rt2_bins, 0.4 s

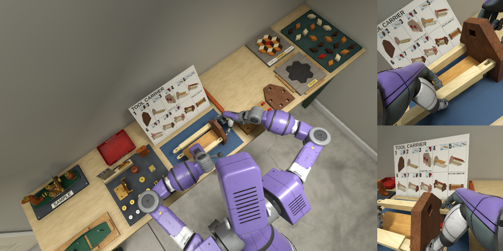R 504 -245 103, -2 64 -77, 100 -3 -5, 61, tips 15 -5 124, 15 100 125, 6 44 74, -10 40 66. L 453 -67 87, -8 -7 -99, -99 10 7, 18, tips 17 -32 125, 23 -66 124, 4 -64 124, -10 -40 66. Base. Camera 178 108 1349, 33 -16 -93, -61 -79 -8

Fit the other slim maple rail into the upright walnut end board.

0 128 128 128 128 128 128 95 128 128 128 128 128 128 128 128 128 128 128 128 128 112 128 128 128 128 247 128 128 128 128 128 128 128 128 128 128 128 128 128 128 128
